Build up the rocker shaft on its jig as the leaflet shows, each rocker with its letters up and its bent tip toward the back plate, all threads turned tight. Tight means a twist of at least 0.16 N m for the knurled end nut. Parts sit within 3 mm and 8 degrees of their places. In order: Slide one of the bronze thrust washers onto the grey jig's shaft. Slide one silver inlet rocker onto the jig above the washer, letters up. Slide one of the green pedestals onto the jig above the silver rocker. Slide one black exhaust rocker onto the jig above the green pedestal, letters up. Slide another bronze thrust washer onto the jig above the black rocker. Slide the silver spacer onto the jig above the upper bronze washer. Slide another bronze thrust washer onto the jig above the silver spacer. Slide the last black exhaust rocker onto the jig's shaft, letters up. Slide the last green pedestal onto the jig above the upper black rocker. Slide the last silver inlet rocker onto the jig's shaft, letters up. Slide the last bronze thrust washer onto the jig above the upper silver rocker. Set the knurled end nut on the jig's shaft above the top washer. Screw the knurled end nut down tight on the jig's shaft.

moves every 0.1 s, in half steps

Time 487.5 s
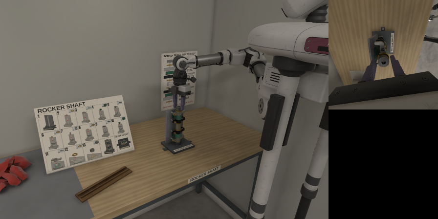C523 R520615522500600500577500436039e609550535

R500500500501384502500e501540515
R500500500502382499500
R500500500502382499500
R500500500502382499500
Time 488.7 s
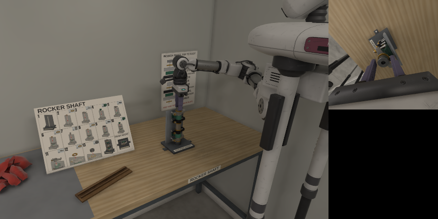C523 R520615522500600500463500593039e608569540

R500498500501382502500e502496499
R500500500501382502500
R502500499502382499500
R500500500502382499500
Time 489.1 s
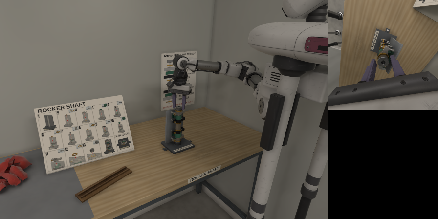C523 R520614522500600500409500541039e608570540

R500498500500382500500e501486497
R500498500500382500500
R500498500502382499500
R500500500500382500500
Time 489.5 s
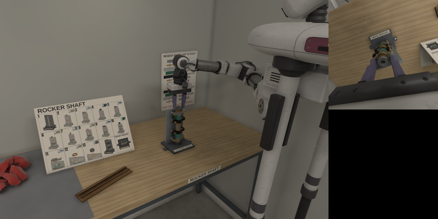C523 R520614522500600500415500447039e607570540

R500500500500382500500e506484498
R500500500501382502500
R502498499503382501500
R500500500502408499479
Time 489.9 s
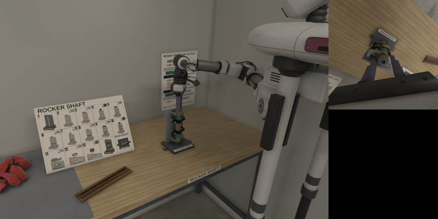C523 R520614522499600500485500401039e608570540

R498500501500454500500
R500500500500488500500
hold
hold
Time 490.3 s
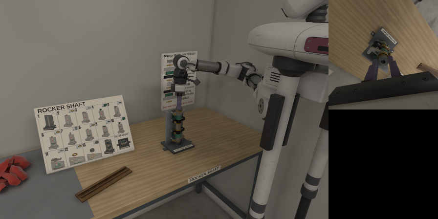C523 R520614522500600500496500400028e608571540

hold
R500500500500526500500
R500500500500574500500
R500500500500608500500
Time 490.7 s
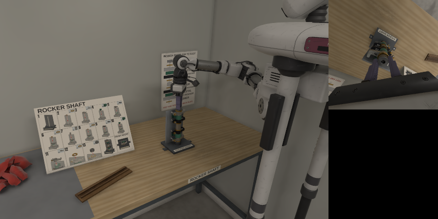C523 R520614522500600500472500404028e608570540

R500500500498618501500
R500500500498618501500
R500500500498618501500
R500500500498620501500
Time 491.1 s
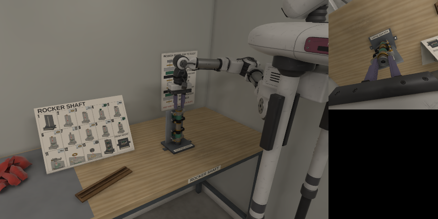C523 R520614522500600501404500471028e609564539

R498500501498620501500
R498500501498620501500
R498500501498620501500
R498500501498620501500e504460488
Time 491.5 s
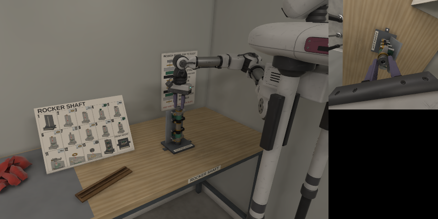C523 R520614522500600500417500556028e609558538

R498500501501620502500
R498500501500618500500e500480494
R498500501500618500500e500498500
R498500501500620500500e500500500
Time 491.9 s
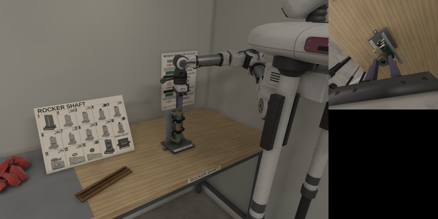C523 R520614522500600500491500600028e610553536

R498500501500620500500e501510504
R498500501500620500500
R498500501498620501500e500500500
R498500501499620503500e503504501
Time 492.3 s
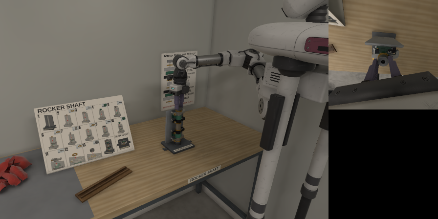C523 R520614522500600500564500577028e610553536

R498500501500618500500
R498500501498618501500e500500500
R498500501499620503500e503504501
R498500501500620500500e500512504
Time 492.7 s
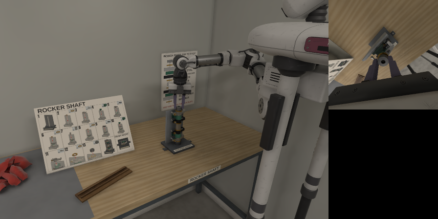C523 R520614522500600500599500488028e610552536

R498500501500620500500e501504502
R498500501500620500500
R498500501498620501500
R498500501499592503500
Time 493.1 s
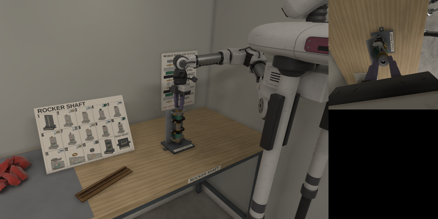C523 R520614522500600500562500422028e610550535

R498500501500546500500
hold
hold
R498500501501498502511
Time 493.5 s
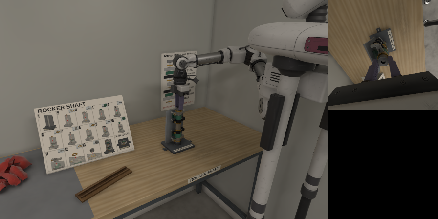C523 R520614522500600500545500411028e610547534

hold
hold
hold
R502500499500492500500
